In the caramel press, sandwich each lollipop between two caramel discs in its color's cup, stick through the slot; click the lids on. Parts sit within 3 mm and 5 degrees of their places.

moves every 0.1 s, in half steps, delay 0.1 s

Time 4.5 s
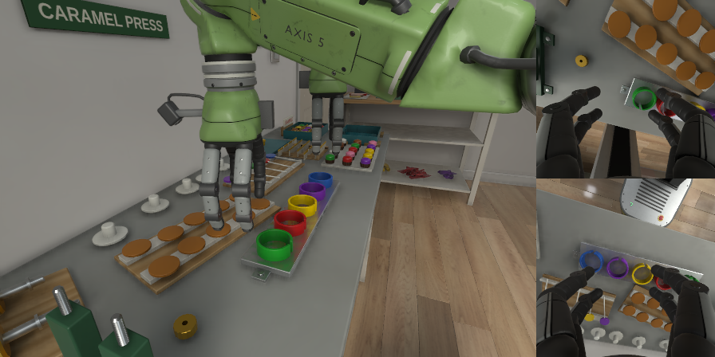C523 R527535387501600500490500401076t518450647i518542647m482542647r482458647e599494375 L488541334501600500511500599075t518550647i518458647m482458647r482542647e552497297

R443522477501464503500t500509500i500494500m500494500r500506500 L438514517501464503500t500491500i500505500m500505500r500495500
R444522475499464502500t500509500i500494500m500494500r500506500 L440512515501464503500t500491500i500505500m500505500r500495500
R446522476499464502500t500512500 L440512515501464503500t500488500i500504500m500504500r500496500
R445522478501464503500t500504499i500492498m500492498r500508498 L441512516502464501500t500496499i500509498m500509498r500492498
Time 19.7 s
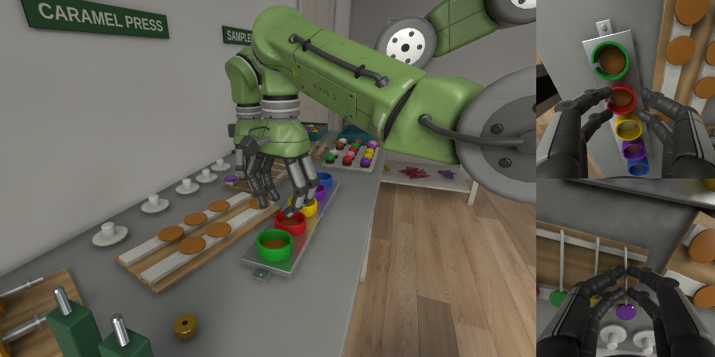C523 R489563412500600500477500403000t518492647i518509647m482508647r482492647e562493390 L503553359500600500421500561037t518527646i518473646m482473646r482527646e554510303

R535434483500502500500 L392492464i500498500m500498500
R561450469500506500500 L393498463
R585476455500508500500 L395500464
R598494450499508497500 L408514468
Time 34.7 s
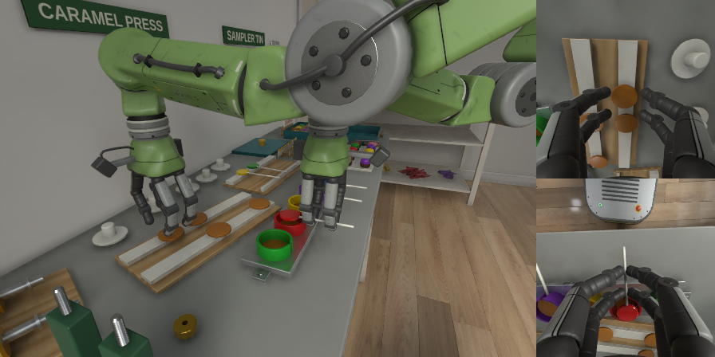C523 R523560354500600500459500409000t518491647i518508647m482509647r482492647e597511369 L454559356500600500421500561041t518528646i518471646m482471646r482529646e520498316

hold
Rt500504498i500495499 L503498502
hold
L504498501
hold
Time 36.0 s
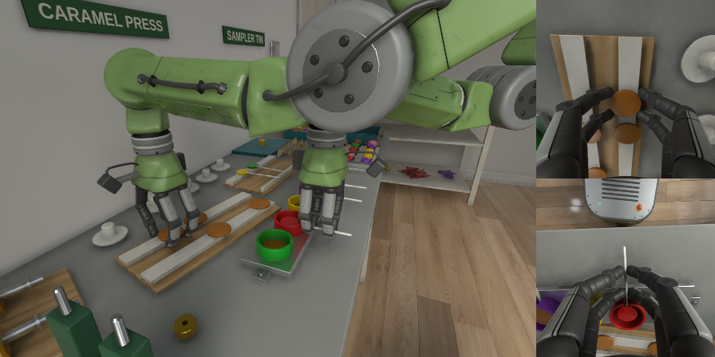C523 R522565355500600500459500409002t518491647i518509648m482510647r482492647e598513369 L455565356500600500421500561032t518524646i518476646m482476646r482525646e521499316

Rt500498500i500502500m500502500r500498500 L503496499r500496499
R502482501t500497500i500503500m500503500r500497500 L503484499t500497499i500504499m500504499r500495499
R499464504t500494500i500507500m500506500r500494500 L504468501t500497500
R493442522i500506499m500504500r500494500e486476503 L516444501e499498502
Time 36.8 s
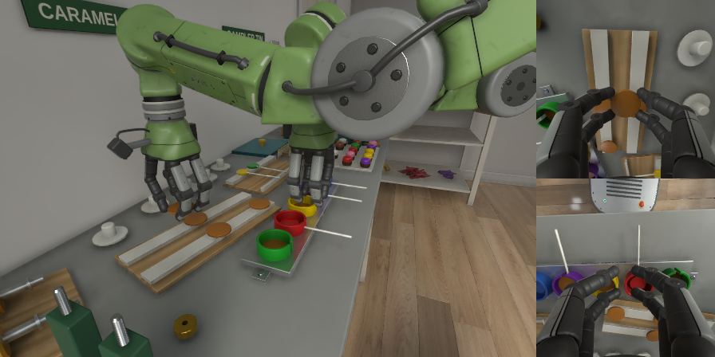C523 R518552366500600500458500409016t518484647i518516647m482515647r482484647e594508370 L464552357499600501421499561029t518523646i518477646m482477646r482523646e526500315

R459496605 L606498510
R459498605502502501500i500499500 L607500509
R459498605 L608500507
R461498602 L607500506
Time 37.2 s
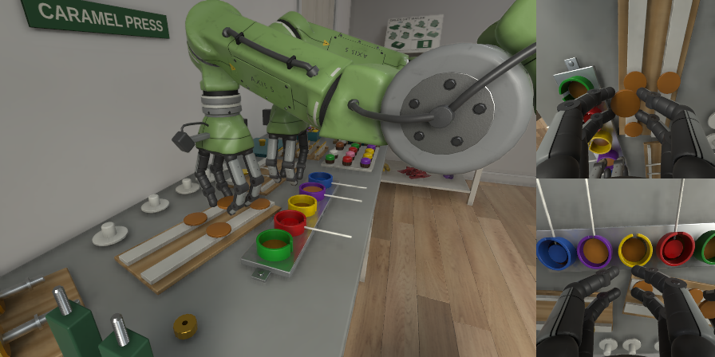C523 R509552388500600499458500409016t518484647i518516647m482515647r482484647e585505377 L485552359499600500421499562029t518522646i518478646m482477646r482522646e541507310

R461498602 L604502506
R460500603 L589512506
R461502602 L570522506
R465514589 L545526504
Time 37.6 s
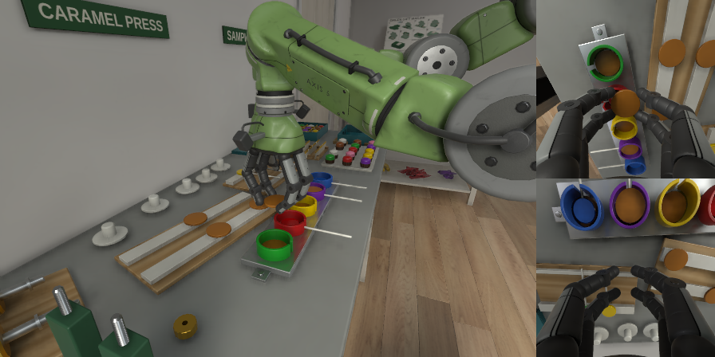C523 R499552412500600500458500409015t518484647i518515647m482515647r482484647e571498388 L506554361499600500421499562028t518522646i518478646m482478646r482522646e554511303

R471526569 L525522502
R483530539 L510512499r500498500
R494526516
R502516501
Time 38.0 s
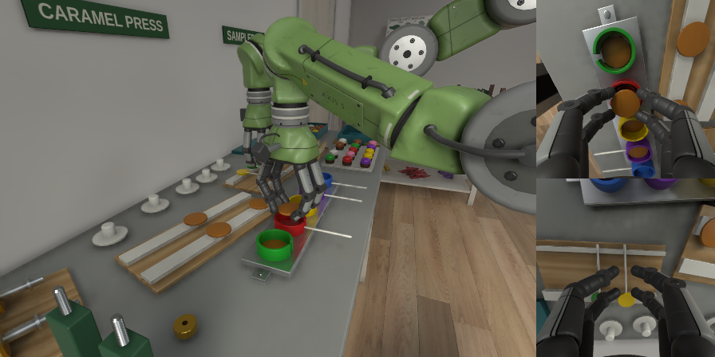C523 R494557422500600500458500409015t518484647i518515647m482515647r482484647e566495393 L509557361500600500421500562028t518522646i518478646m482478646r482522646e556512302

hold
Lr500498499
hold
hold
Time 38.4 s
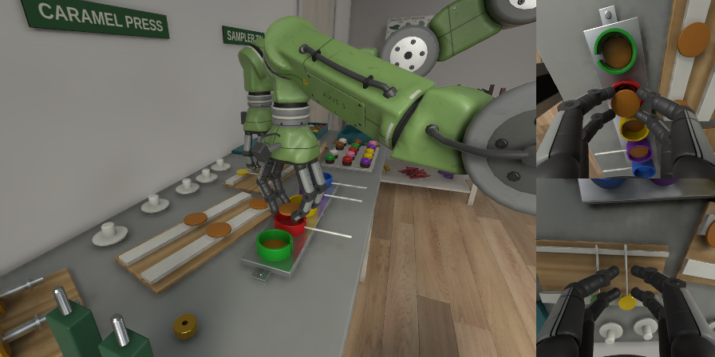C523 R495559422500600500458500409015t518484647i518515647m482515647r482484647e566496393 L509557361500600500421500562028t518522646i518478646m482478646r482522646e556512302

hold
R498516499 L501506498
R498530496t500503500i500497500m500497500r500504500 L500512500
R498530496t500506500i500495500m500495500r500506500 L500512500500498500500t500499500i500501500m500501500r500499500
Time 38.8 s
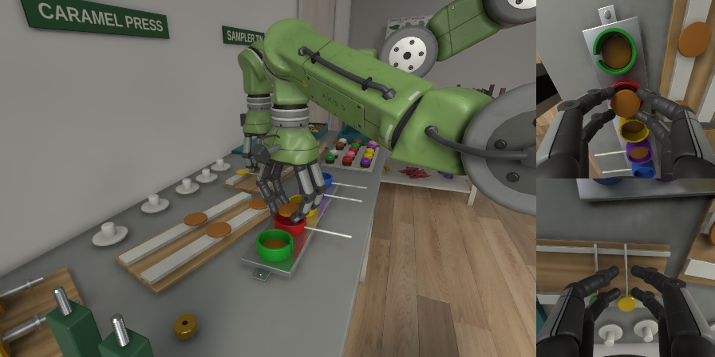C523 R494562422500600500458500409014t518485647i518515647m482515647r482485647e566496393 L509559361500600500421500562028t518522646i518478646m482478646r482522646e556513302

R501520498i500495500m500495500 L500506500t500501500i500499500m500499500r500501500
R501510498t500506500i500495500m500495500r500506500 Lt500502500i500498500m500498500r500502500
Rt500506500i500494500m500494500r500506500 Lt500503500i500498500m500498500r500502500
R503498499t500505500i500494500m500494500r500506500 L501486498t500503500i500497500m500497500r500503500
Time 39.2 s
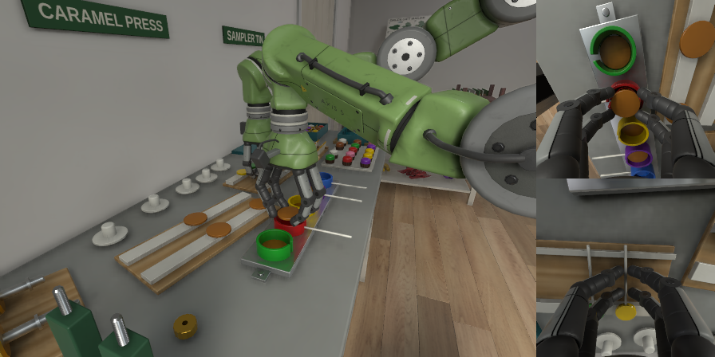C523 R494565422500600500458500409002t518492647i518509647m482509647r482491647e566496393 L508559361500600500421500561032t518524646i518476646m482476646r482523646e556513302

R503494499t500502498i500497498m500497498r500504498 L493472500t500503500i500497500m500497500r500504500
R503480499t500503497i500494496m500494496r500506496 L465464506t500503500i500497500m500497500r500504500
R503462495 L436464510i500497500m500497500
R514442478i500495498m500495498r500505498 L415476516m500498501
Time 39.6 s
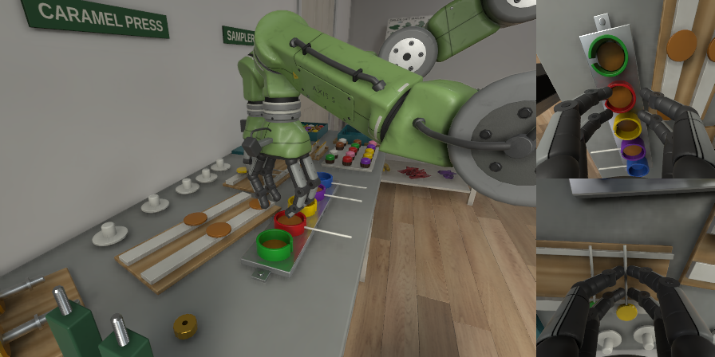C523 R494561422499600500458500409000t518492646i518508646m482508646r482492646e566496393 L501553362500600500421500561039t518528646i518473646m482473646r482527646e551510306

R530436458 L405490516t500501501i500498501r500501501
R548454431 L404496515
R561480411 L402496514t500501500
R569496404 L402498514
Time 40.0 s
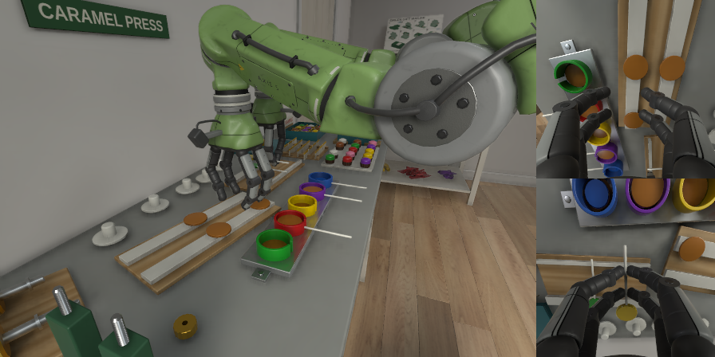C523 R501552412499600501458500409000t518492646i518508646m482508646r482492647e573499388 L484552365501600499421501561042t518529647i518471647m482471647r482529647e541506313

R569498404 L405504516
R567500403 L422518516
R567502403 L445532511
R570502402 L471534505
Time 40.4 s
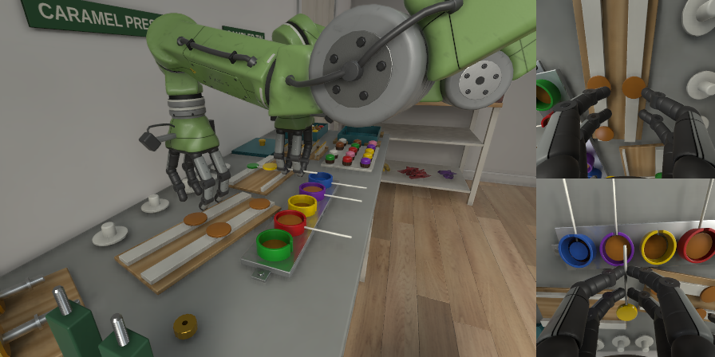C523 R515552392499600501458500409000t518492646i518508646m482509646r482492647e588506379 L465555368501600499421501561042t518529646i518471647m482471647r482529647e526499320

R567504406498498499500 L490526501
R560518417 L500512500
R547532433
R528538461 L502500501
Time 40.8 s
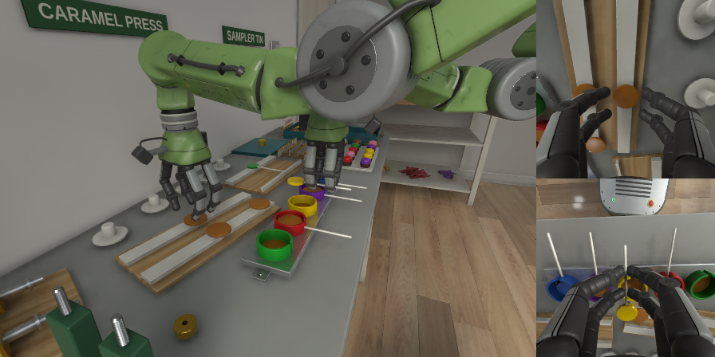C523 R528554374499600501458500409000t518492646i518508646m482509646r482492647e602510373 L462559368500600500421500561042t518529646i518471647m482471647r482529647e524498321

R513532484
R503518495498500499500
hold
hold
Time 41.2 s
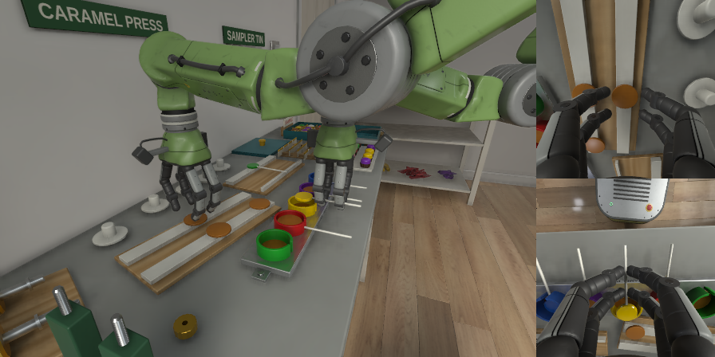C523 R530560371500600500458500409000t518492646i518508646m482509646r482492647e606512372 L462560369500600500421500561042t518529646i518471647m482471647r482529647e524498321

L504498498
hold
hold
R502500501
hold
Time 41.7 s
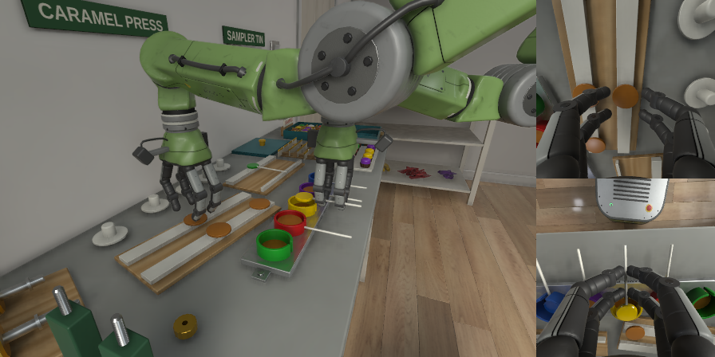C523 R530560371500600500458500409000t518492646i518508646m482509646r482492647e606512372 L462560368500600500421500561042t518529646i518471647m482471647r482529647e524498321

R502500501
hold
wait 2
R497508501 L503514499
R494518501 L504528498t500498500i500503500m500503500r500496500
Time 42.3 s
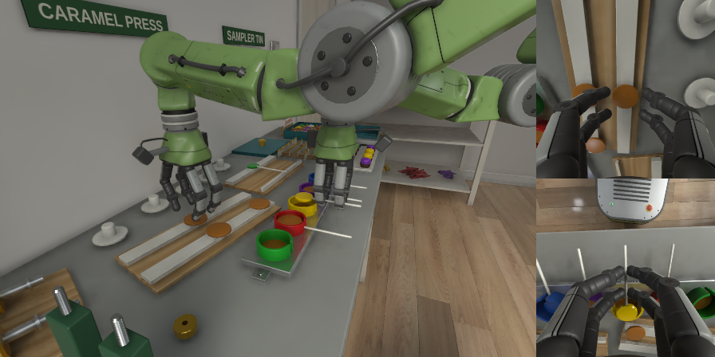C523 R530560371500600500458500409000t518492646i518508646m482509646r482492647e606512372 L462560369500600500421500561042t518529646i518471647m482471647r482529647e524498321

R497522501 L504530498t500495500i500506500m500505500r500494500
R500516500t500502499i500496498m500496498r500504498 L501520498m500505500
R502510501t500501500i500499500m500499500r500501500 Lt500495500i500505500m500505500r500496500
R503504499t500499500i500501500m500501500r500499500 L503500499t500499500i500503499m500503499r500497499
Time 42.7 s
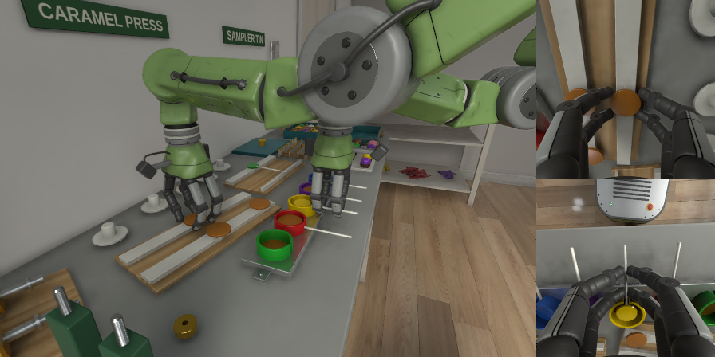C523 R529564372500600500458500409000t518492646i518508646m482509646r482492647e606513372 L463566368500600500421500561033t518525646i518476647m482476647r482524647e524499321

R503502499t500499500i500502500m500501500r500499500 Lt500498499i500505498m500505498r500494498
R503498499t500498500i500502500m500502500r500498500 L502496501t500498499
R500484500t500497500i500503500m500503500r500497500 L500484500
R501466503t500495500i500505500m500505500r500493500 L503468499m500503500
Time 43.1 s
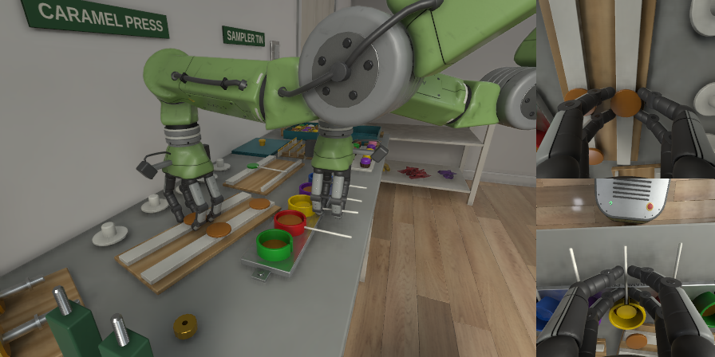C523 R529564372500600500458500409004t518490646i518511647m482510647r482490647e606514372 L463565368500600500421500561030t518524646i518478646m482478646r482522646e524499321

R494444516r500494500 L514444500r500496499
R486434536t500497500m500503500 L534430503i500502500
R471450562r500499500 L561444509m500503499
R463478586501502498500t500499500 L588472513
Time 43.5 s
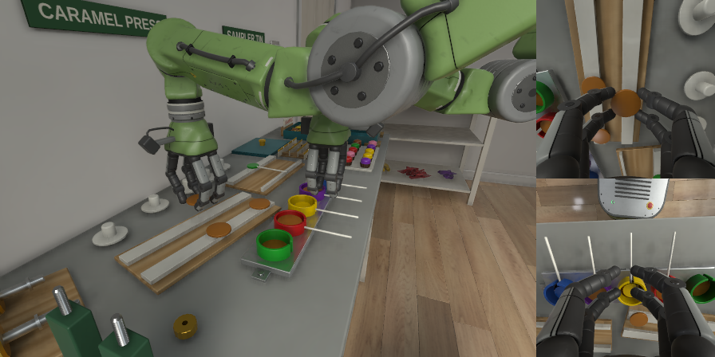C523 R527553377499600500458500409013t518485646i518515646m482515647r482484647e603511373 L467554369499600500421499561030t518524646i518478646m482478646r482522646e526499321

R458494597501504498500 L603492515i500503499
R456498598500506500500 L604498516
R456500596502506501500 L604500516
R456498596502506501500 L605500515
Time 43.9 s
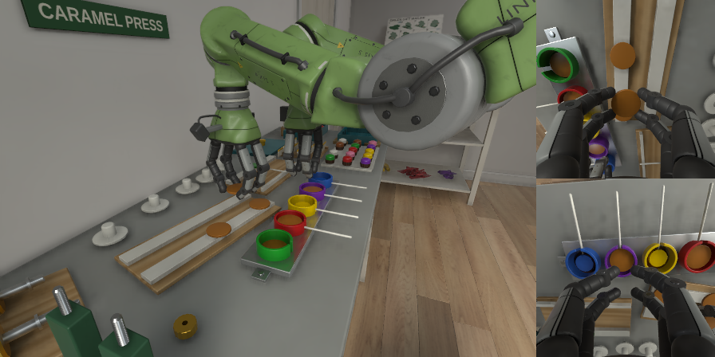C523 R517552397501600499456500410014t518485646i518515647m482515647r482484647e592507378 L487552373499600500421499561029t518523646i518478646m482478646r482522646e538504318

R458498597502504501500 L605502515
R456498598502506501500 L602504512
R456500596e445464550 L589512511e523510491
R457502594502504501500 L570520510e527514489
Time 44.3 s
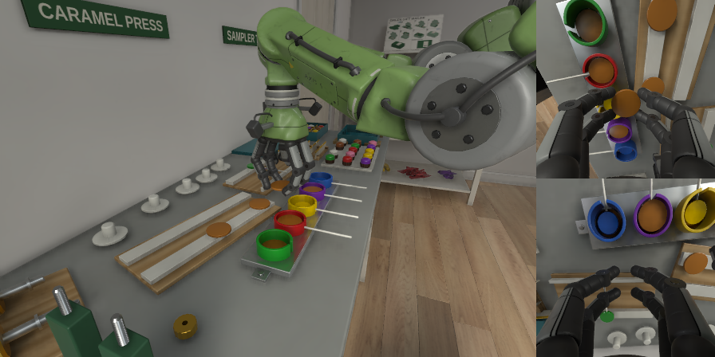C523 R508552417501600499452500412014t518485646i518515647m482515647r482484647e579502387 L508552376499600500421499561029t518523646i518478646m482478646r482522646e549508314

R464516579502504501500 L544524505e517510489
R472528561503504502500 L523522501
R483530532 Li500502500
R492526512501502503500 L504504498
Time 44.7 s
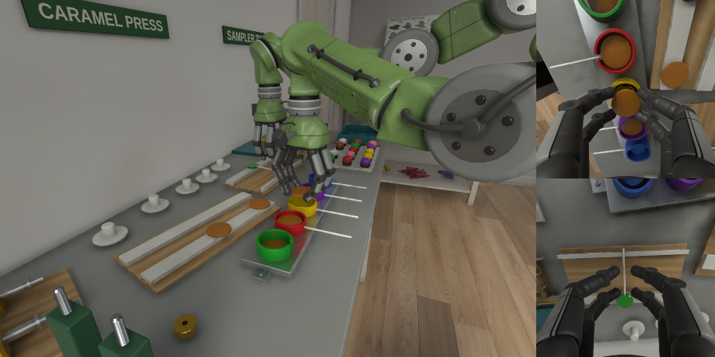C523 R500557433501600500450500413014t518485646i518515647m482515647r482484647e569496398 L516557378500600500421500561029t518523646i518478646m482478646r482521646e554510312

hold
R501504498
hold
hold
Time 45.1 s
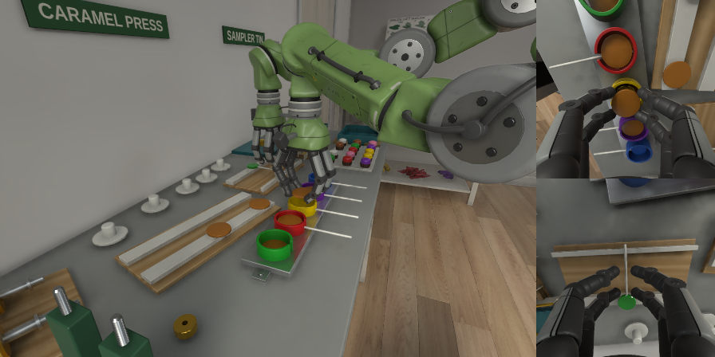C523 R500559433500600500449500414014t518485646i518515647m482515647r482484647e569496398 L516557377500600500421500561029t518523646i518478646m482478646r482521646e554510312

hold
Lt500498499
L499498497
R502498497
hold
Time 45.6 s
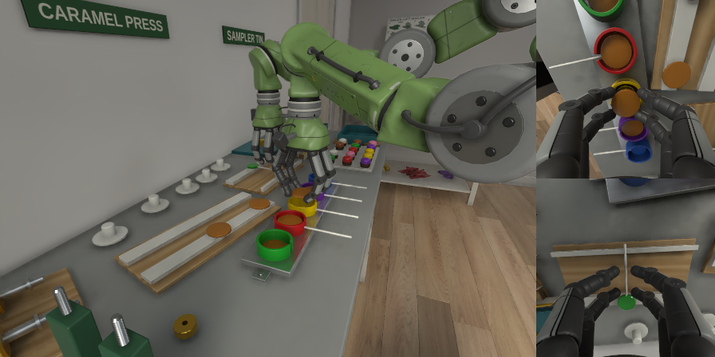C523 R500559433500600500449500414014t518485646i518515647m482515647r482484647e569496398 L516557377500600500421500561029t518523645i518478646m482478646r482521646e554510312

hold
R501498498
hold
R501508498 L500502500
R501524496 L500510500
R501530496t500504500i500495500m500495500r500506500 L500512500t500499500i500501500m500501500r500499500
R501524498 L500508500t500501500i500501500m500501500r500500501
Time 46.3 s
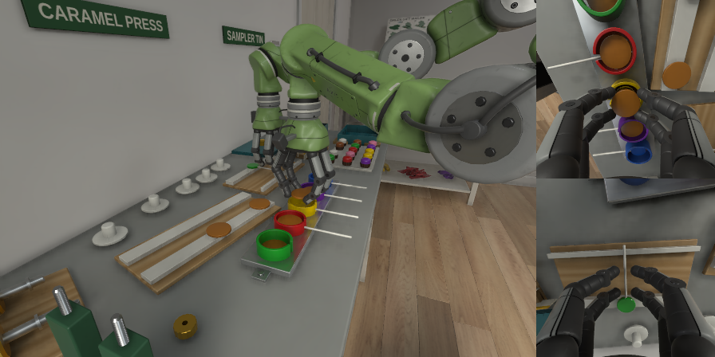C523 R500561433500600500450500414014t518485646i518515647m482515647r482484647e569497398 L516558377500600500421500561028t518523645i518478646m482478646r482521646e553511312

R500514500t500504500i500495500m500494500r500506499 L501504498i500499500m500499500r500501500
R503506499t500504500i500495500m500494500r500506499 Lt500502500i500498500m500498500r500502500
Rt500504500i500495500m500494500r500506500 L501492496t500502500i500497500m500497500r500503500
Rt500504500i500495500m500497500r500501500 L499476494t500503500i500496500m500497500r500503500
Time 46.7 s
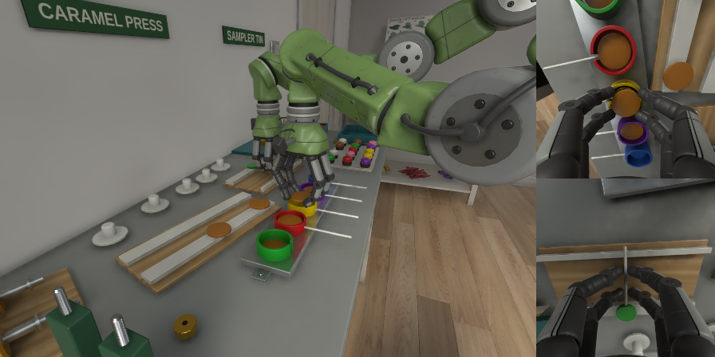C523 R500565433500600500449500414004t518490646i518510647m482509647r482491647e568497398 L516559378500600500421500561031t518524646i518477646m482477646r482522646e553511312

R501488498t500501500i500498499m500496498r500503499 L490458479t500502500i500496500m500496500r500504500
R502472497t500503498i500495497m500493496r500506496 L476446453t500502500i500496500m500496500r500504500
R503452485 L465446426500502500500t500501501r500504500
R507434464m500494498 L456454411t500501501
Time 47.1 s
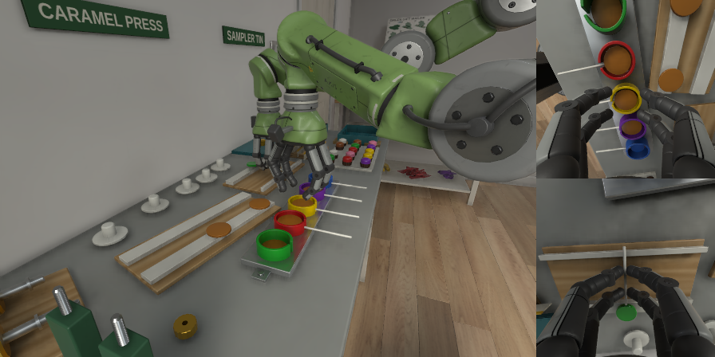C523 R500561433500600500449500414001t518491646i518508646m482508647r482492647e569497397 L512551371500600500421500561039t518527646i518472647m482473646r482527646e554508307

R511440436503498499500r500506498 L452462406t500501501
R514466406 L450466405t500501500
R517490391498498499500 L450466405
R517498387498496499500 L449466404
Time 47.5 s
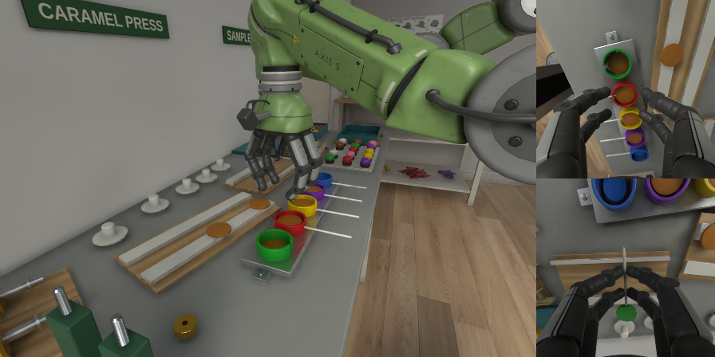C523 R502552421499600501450501413001t518491646i518508646m482508647r482492647e573499391 L504543354500600501421499562041t518528647i518471647m482472646r482529646e554506301

R519500388 L450466405498502499500
R519500388498496499500 L450466405
R519500388 L450466405
R519500388500496500500 L450464405
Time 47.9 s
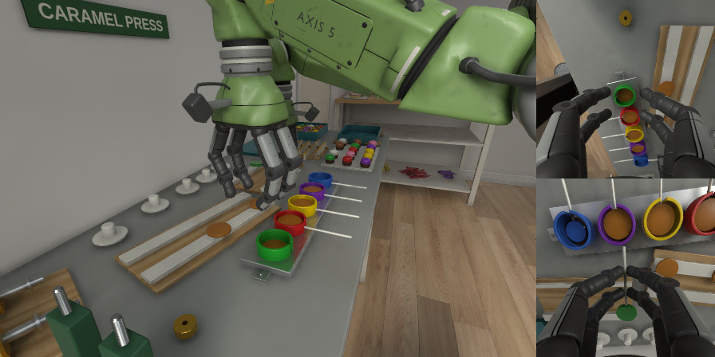C523 R506552395500600501453500412001t518491646i518508646m482508647r482492647e581505379 L492535332501600501422500562041t518529646i518471647m482471646r482529646e554498295

R519500388500496500500 L452464406499502502500
R518500390498496499500 L452466406
R518500390497496501500e505506482 L451466408e482450488
R518500390497496501500e507506483 L451466408e474454488
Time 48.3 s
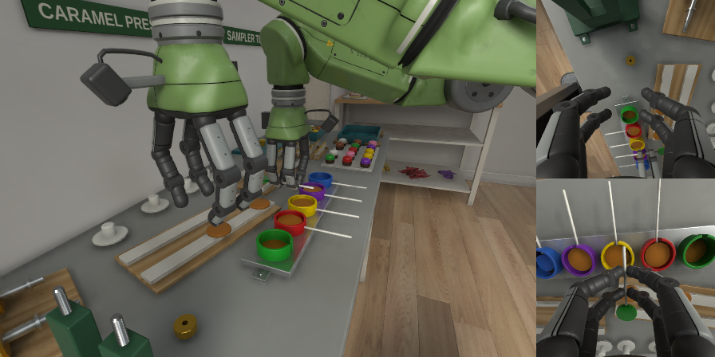C523 R510552371500600501455501411001t518491646i518508646m482508647r482492647e585507371 L482528312501600501422500563041t518529646i518471647m482471646r482529646e551490292

R518500390500496500500 L455470412
R519502388500496500500 L458476419
R517508398 L468482436
R515524419497498501500 L480490458e478500493
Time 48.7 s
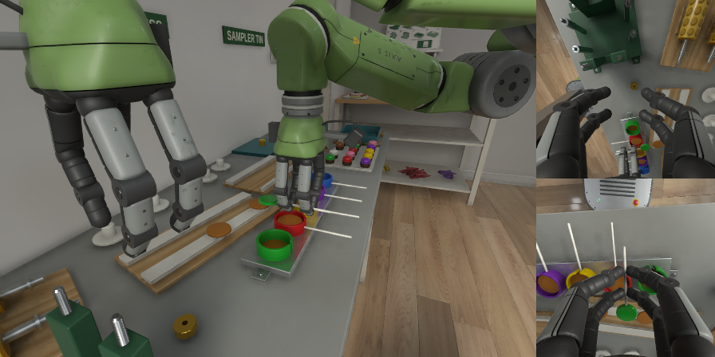C523 R513552351500600501457501410001t518491646i518508646m482508647r482492647e587507366 L473523296501600501422500563041t518529646i518471647m482471646r482529646e546485290

R512534446e503504485 L490494479e486510496
R508534474e504498493 L497496493499502502500e493508500
R503520492497498501500 Le497500501
hold
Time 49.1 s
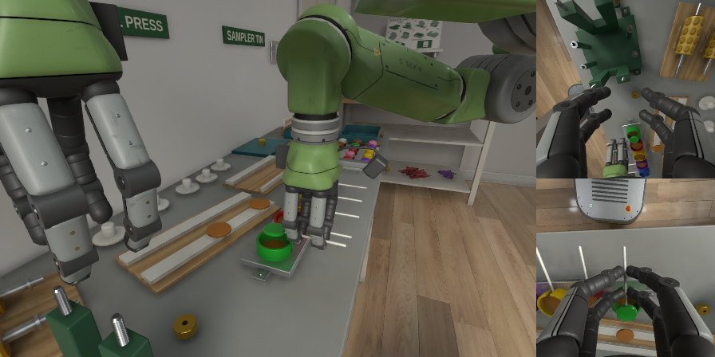C523 R515559338500600501458501409001t518491646i518508646m482508647r482492647e587509362 L470522290500600501423500564041t518529646i518471647m482471646r482529646e543485288

hold
hold
hold
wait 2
R503500502 L505498503
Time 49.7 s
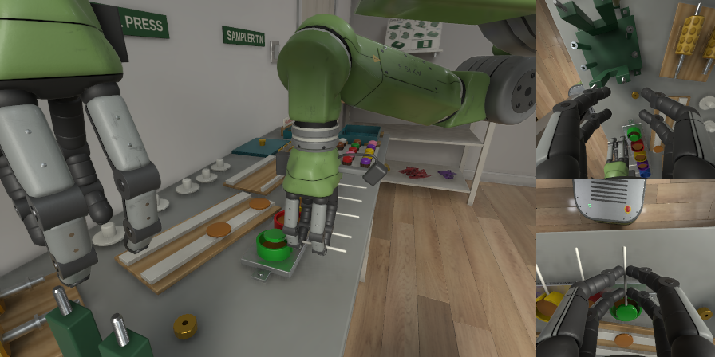C523 R515560338500600500459500409001t518491646i518508646m482508647r482492647e588509362 L470522290500600501423500564041t518529646i518471647m482471646r482529646e543485288

R502500504
hold
R503498502i500497499m500494497
hold
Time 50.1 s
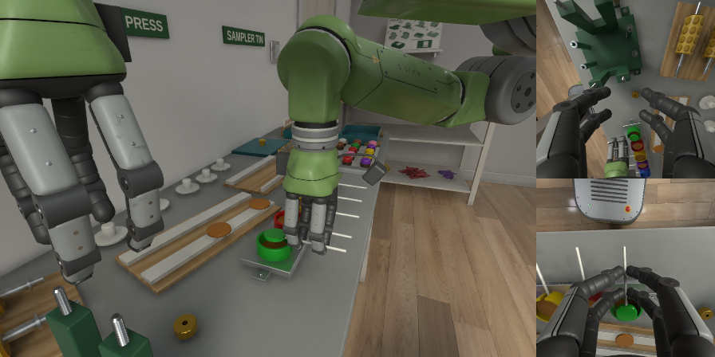C523 R515560338500600500459500409001t518491646i518508646m482508647r482492647e588509363 L470522290500600501423500564041t518529646i518471647m482471646r482529646e543485289

R503500499
R500508500
R498518503500502500500 L503498502
R499520504
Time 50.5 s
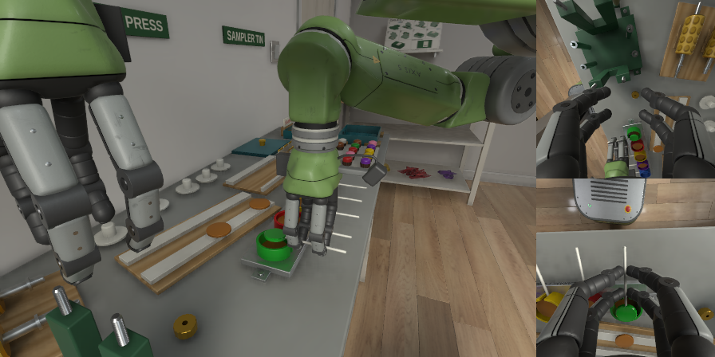C523 R515561338500600500459500409001t518491646i518508646m482508647r482492647e587509363 L470522290500600501423500564041t518529646i518471647m482471646r482529646e543485289

R502516501t500502499i500497499m500496498r500505498 L502498504
R502510501t500501500i500499500m500499500r500502500 L504500515
R502506501t500499500i500501500m500501500r500499500 L507502533
Rt500499500i500501500m500501500r500499500 L510510562
